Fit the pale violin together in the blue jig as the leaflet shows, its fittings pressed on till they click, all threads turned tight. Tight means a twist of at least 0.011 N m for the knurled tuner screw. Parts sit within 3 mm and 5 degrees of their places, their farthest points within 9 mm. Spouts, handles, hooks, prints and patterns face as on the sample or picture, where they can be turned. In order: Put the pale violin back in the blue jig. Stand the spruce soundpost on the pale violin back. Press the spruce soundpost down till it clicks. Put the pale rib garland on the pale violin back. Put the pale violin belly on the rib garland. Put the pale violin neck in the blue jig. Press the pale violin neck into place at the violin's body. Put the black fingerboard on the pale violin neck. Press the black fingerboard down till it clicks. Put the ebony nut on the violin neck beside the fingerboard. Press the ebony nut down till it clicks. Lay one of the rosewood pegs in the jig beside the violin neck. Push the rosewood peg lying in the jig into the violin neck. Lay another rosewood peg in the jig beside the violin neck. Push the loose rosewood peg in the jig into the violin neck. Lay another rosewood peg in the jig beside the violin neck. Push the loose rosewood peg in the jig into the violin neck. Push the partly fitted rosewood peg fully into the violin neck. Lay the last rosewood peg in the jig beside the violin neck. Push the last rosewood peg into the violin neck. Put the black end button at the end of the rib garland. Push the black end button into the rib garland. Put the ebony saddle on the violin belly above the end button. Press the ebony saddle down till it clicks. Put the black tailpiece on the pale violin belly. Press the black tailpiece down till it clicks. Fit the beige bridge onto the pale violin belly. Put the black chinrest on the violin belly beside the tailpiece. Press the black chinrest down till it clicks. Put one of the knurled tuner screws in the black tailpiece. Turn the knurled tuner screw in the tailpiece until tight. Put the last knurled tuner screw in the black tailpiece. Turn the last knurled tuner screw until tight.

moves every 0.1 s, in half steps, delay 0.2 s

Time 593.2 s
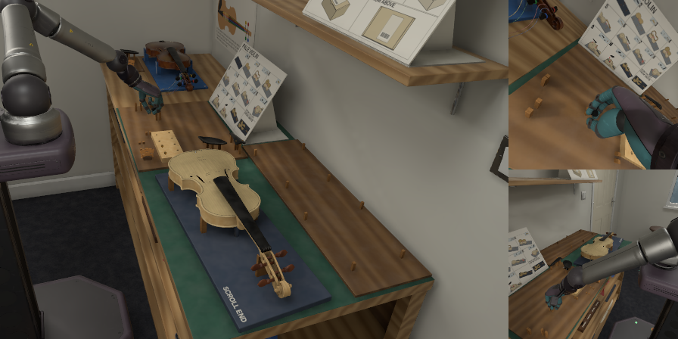C531 R411684645500600500592500538003t515541623i524559625m506558624r490543557l479541552e330582585

R490494490500488500500
R493494489500478500500m500500501
R497494487500466500500i499498500m500499500
R500498487500458500500
R503498490500454500500i499497499m500498499
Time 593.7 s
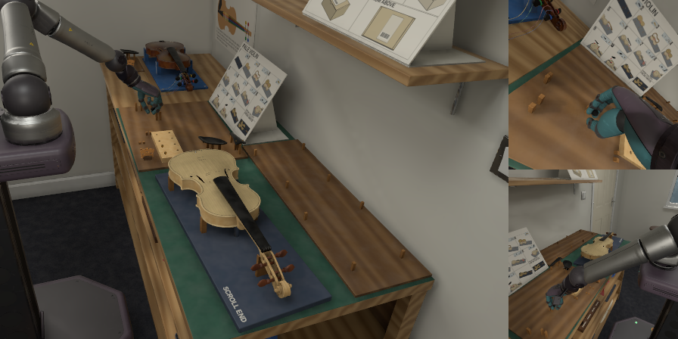C531 R410683644500600500589500545004t515541623i524560625m506560626r490543557l479541552e334576583

R504498488500452500500
R504498488500452500500i500498499m500498499
R503496490502452501500
R503496490502452501500
R505494491503450500500
